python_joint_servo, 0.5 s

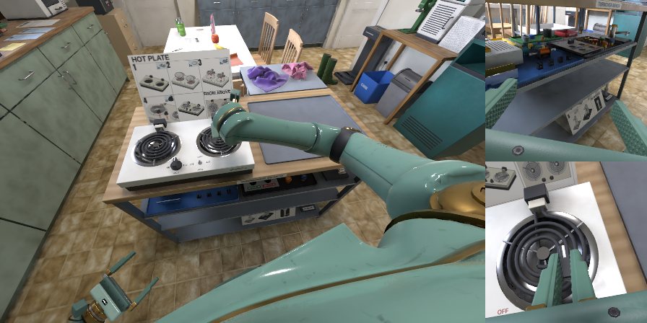R joints 61 32 -63 116 61 -124 -61, 553 -161 949, 68 -17 -71, -25 -97 0, 11. L joints -9 26 0 67 151 -85 68, 322 258 685, 49 -86 -13, -87 -47 -16, 110. Torso joints 306. Base. Head -24 53. Camera 147 -30 1334, 55 -24 -80, -40 -92 0
right.servo_j([1.062, 0.553, -1.100, 2.021, 1.065, -2.165, -1.069])
right.gripper.move(0.011)
left.servo_j([-0.160, 0.450, 0.000, 1.173, 2.629, -1.483, 1.183])
left.gripper.move(0.110)
torso.move(0.306)
base.move(0.000, 0.000, 0.000)
head.move(-0.413, 0.922)

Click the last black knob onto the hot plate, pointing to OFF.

right.servo_j([1.041, 0.239, -1.189, 1.901, 1.068, -2.403, -0.850])
right.gripper.move(0.000)
